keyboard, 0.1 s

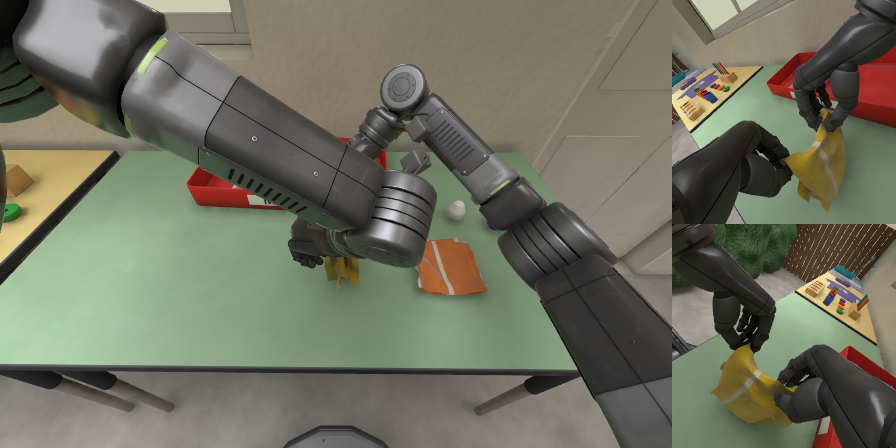R 12 363 371, 0 98 -22, -98 -3 -17, 1, tips 16 42 123, 22 57 125, 4 58 125, -12 55 121, -27 55 109. L -10 364 281, 9 98 20, 83 4 -56, 0, tips 15 -45 122, 21 -57 126, 4 -53 124, -13 -50 121, -27 -52 109. Base. Head 0 40. Camera 515, 0 73 68, 100 0 0

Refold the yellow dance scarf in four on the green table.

R> a8 f7 q1 x1 L> a6 f7 s1 q1
